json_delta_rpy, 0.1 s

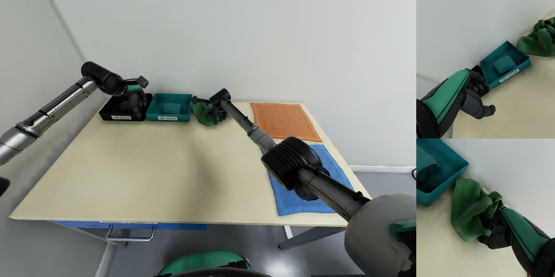R 708 -141 826, 1 -1 -100, 97 -26 1, 1, tips 16 34 126, 23 51 126, 4 50 125, -13 48 122, -27 51 110. L 668 188 956, 6 0 -100, -99 14 -6, 50, tips 15 -14 125, 21 -79 125, 4 -79 125, -12 -80 121, -27 -82 110. Base. Head -8 42. Camera 123 -11 1329, 67 -10 -73, -14 -99 1

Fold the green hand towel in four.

{"right": {"grip": 0.00, "thumb": {"thumb_x": 1.3, "thumb_y": 4.9, "thumb_z": -5.3}, "index": {"index_x": -0.6, "index_y": -3.3, "index_z": -2.0}, "middle": {"middle_x": 0.2, "middle_y": -1.7, "middle_z": -1.3}}, "left": {"grip": 0.53}}
